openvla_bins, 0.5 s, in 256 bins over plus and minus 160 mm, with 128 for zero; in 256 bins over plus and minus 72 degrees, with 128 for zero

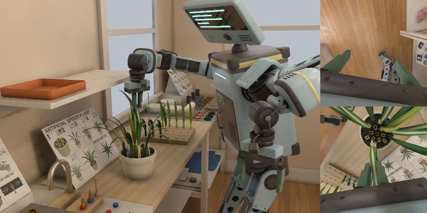R -107 -3 1499, -3 94 35, -81 18 -56, 15. L 299 226 969, 2 97 22, -70 -14 70, 110. Base. Camera 686, -2 -97 -24

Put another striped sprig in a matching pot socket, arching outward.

84 150 118 126 82 117 20 128 128 128 128 128 128 255 128 128 128
